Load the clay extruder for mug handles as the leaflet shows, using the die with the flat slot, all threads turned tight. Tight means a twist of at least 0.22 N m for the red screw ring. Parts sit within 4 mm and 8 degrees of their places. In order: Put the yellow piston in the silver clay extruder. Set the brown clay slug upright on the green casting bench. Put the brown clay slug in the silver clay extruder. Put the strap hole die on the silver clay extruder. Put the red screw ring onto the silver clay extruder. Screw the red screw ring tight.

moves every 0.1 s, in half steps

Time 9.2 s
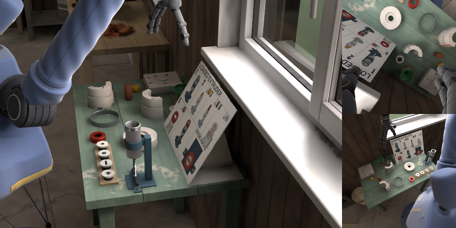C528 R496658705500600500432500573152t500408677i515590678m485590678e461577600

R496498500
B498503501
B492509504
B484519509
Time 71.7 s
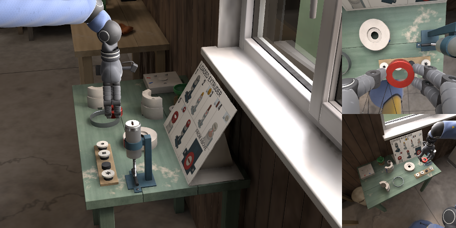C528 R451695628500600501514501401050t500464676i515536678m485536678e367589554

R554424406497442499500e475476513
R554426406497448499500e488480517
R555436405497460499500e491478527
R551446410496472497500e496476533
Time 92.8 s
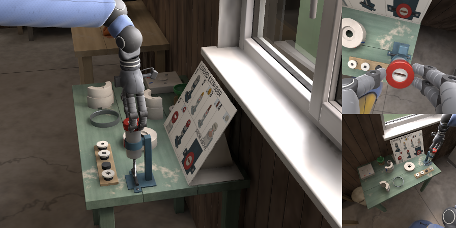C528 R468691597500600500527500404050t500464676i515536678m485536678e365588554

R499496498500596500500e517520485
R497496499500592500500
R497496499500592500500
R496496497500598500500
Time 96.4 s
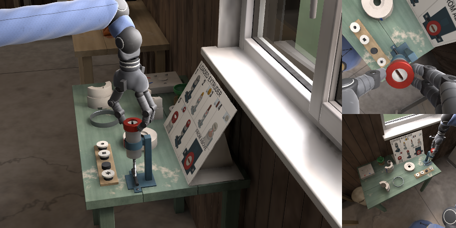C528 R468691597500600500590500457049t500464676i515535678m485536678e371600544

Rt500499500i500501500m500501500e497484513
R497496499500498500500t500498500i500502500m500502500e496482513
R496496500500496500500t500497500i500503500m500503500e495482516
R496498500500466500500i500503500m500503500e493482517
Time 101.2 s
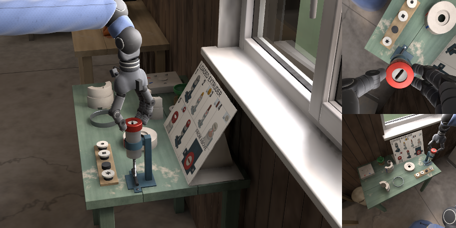C528 R468691597500600500575500566049t500463676i515535678m485535678e367594548

R498496501500544500500e505498506
R498496501500544500500e496480520
R500496500500544500500
R499496498500536500500
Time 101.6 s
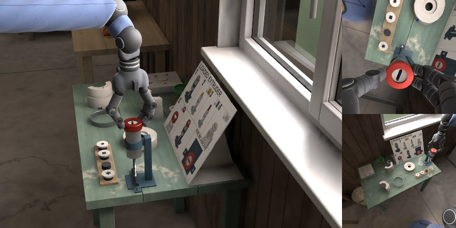C528 R468691597500600500591500540048t500463676i515533678m485536678e367592550

R497498499500486500500
hold
hold
hold
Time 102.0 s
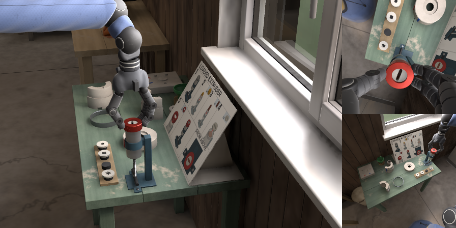C528 R468691597500600500589500545049t500464676i515534678m485535678e367592550

hold
R498496501t500513497i500490498m500489498
Rt500501500i500499500m500499500
R498494501t500499500i500501500m500501500
R497490499t500498500i500503500m500503500
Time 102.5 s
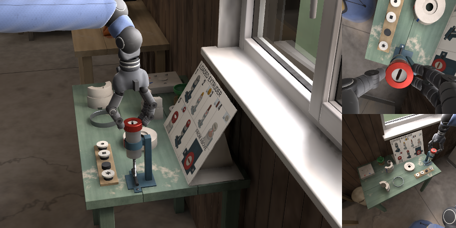C528 R468691597500600500589500545052t500461677i515536678m485537678e367592550

R496476500t500497500i500504500m500504500
R496460500t500494500i500508500m500507500
R498434501t500489500i500512500m500511500
R498414501t500491500i500510500m500509500
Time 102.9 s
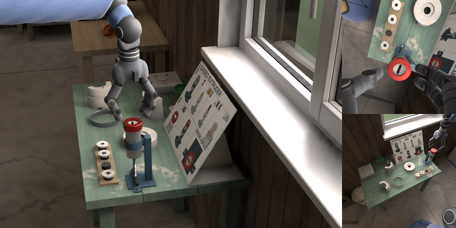C528 R468681597500600500589500546069t500453677i515545678m485545678e364588553

R498408501i500506500
R497416499
R498434501e499480530
R498454501e506494513
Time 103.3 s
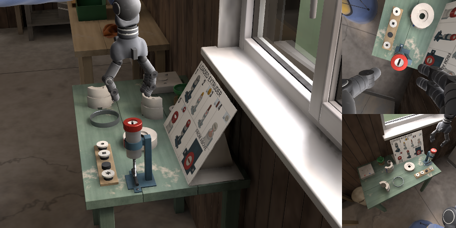C528 R468665598500600500589500546076t500450676i515548678m485548678e361581561

R497476499e511502504
Re510502502
hold
hold
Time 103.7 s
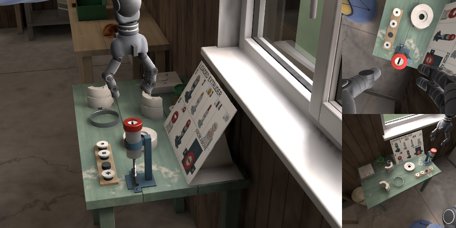C528 R468664597500600500589500546076t500450676i515548678m485548678e361580562

hold
hold
hold
hold
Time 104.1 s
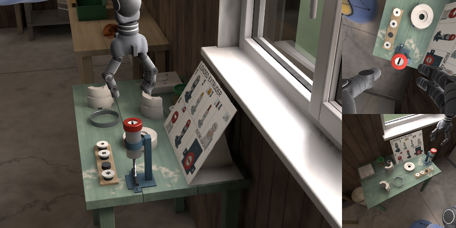C528 R468664597500600500589500546076t500450676i515548678m485548678e361580562

hold
hold
hold
hold
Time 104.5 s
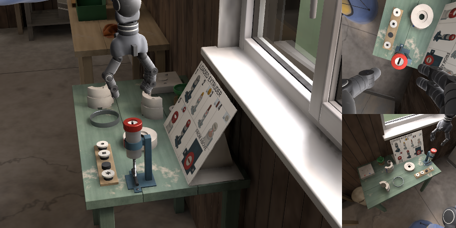C528 R468664597500600500589500546076t500450676i515548678m485548678e361580562

done
